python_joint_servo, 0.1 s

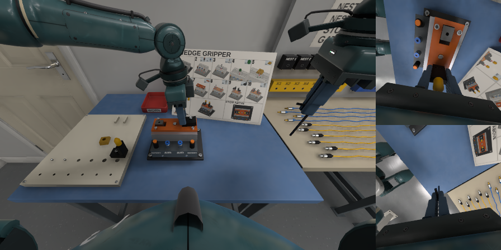R joints 137 61 -103 116 -58 106 -14, 340 -265 1086, 0 -1 -100, 94 -35 0, 4. L joints 123 19 -111 97 123 -72 -22, 426 17 988, 0 -12 -99, 100 0 0, 31. Torso joints 313. Base. Head 0 43. Camera 112 0 1246, 73 0 -68, 0 -100 0
right.servo_j([2.384, 1.073, -1.806, 2.023, -1.014, 1.846, -0.237])
right.gripper.move(0.004)
left.servo_j([2.142, 0.336, -1.935, 1.697, 2.138, -1.260, -0.376])
left.gripper.move(0.031)
torso.move(0.313)
base.move(0.000, 0.000, 0.000)
head.move(0.001, 0.751)

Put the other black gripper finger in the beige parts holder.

right.gripper.move(0.000)
left.servo_j([2.145, 0.337, -1.932, 1.697, 2.140, -1.263, -0.375])
left.gripper.move(0.000)
